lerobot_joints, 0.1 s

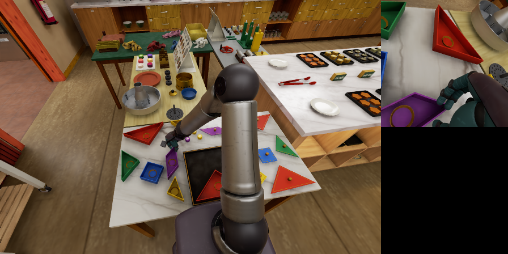R joints 3 45 21 110 -55 4 30, 501 158 84, -15 -8 -99, 82 55 -17, 23, tips 15 28 124, 24 66 125, 6 66 125, -10 40 66, -22 39 59. Torso joints 724. Base. Camera 19 142 825, 64 -10 -76, -16 -99 0
{"j1.pos": 3.1, "j2.pos": 44.6, "j3.pos": 21.3, "j4.pos": 110.1, "j5.pos": -55.2, "j6.pos": 3.7, "j7.pos": 30.4, "grip.pos": 24, "thumb_x.pos": 15.3, "thumb_y.pos": 28.0, "thumb_z.pos": 124.1, "index_x.pos": 24.1, "index_y.pos": 65.6, "index_z.pos": 125.0, "middle_x.pos": 6.1, "middle_y.pos": 66.0, "middle_z.pos": 125.0, "ring_x.pos": -10.0, "ring_y.pos": 40.4, "ring_z.pos": 66.2, "little_x.pos": -21.6, "little_y.pos": 39.5, "little_z.pos": 59.4, "t1.pos": 723.6, "forward.pos": 0.0, "left.pos": 0.0, "turn_left.pos": 0.0}

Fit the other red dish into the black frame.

{"j1.pos": -2.2, "j2.pos": 49.4, "j3.pos": 21.6, "j4.pos": 98.9, "j5.pos": -51.3, "j6.pos": 9.9, "j7.pos": 33.1, "grip.pos": 24, "thumb_x.pos": 15.5, "thumb_y.pos": 27.9, "thumb_z.pos": 124.1, "index_x.pos": 24.1, "index_y.pos": 65.7, "index_z.pos": 124.9, "middle_x.pos": 6.1, "middle_y.pos": 66.1, "middle_z.pos": 125.0, "ring_x.pos": -10.0, "ring_y.pos": 40.4, "ring_z.pos": 66.0, "little_x.pos": -21.3, "little_y.pos": 39.5, "little_z.pos": 59.0, "t1.pos": 723.6, "forward.pos": -0.1, "left.pos": 0.2, "turn_left.pos": 0.0}
